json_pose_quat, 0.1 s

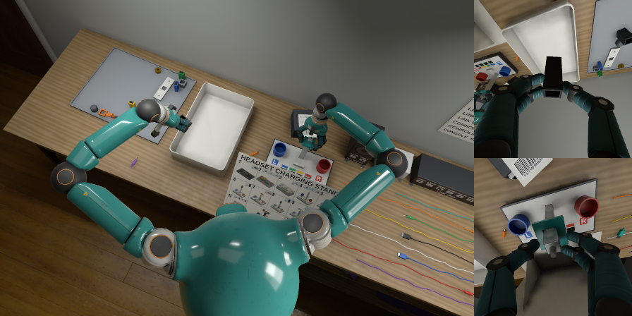R 435 -350 188, -16 8 -98, -65 -76 5, 36, tips 0 -29 146, 12 28 147, -12 20 146. L 521 139 312, 32 -38 -87, 76 65 0, 23, tips 0 20 145, 12 -20 146, -12 -20 146. Base. Camera -176 96 1492, 40 -11 -91, -14 -99 6
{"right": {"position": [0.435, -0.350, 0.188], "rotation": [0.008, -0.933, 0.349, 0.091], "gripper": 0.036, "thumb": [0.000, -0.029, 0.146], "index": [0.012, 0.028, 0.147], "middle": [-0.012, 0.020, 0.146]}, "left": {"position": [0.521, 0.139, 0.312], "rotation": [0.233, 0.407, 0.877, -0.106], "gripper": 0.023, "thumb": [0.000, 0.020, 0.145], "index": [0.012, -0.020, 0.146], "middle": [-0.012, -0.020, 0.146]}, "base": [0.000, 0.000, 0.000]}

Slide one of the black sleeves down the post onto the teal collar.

{"right": {"position": [0.436, -0.350, 0.165], "rotation": [0.024, -0.923, 0.344, 0.171], "gripper": 0.022, "thumb": [0.000, -0.024, 0.145], "index": [0.012, 0.021, 0.145], "middle": [-0.012, 0.019, 0.146]}, "left": {"position": [0.520, 0.139, 0.312], "gripper": 0.008, "thumb": [0.000, 0.010, 0.142], "index": [0.012, -0.010, 0.143], "middle": [-0.012, -0.010, 0.143]}}
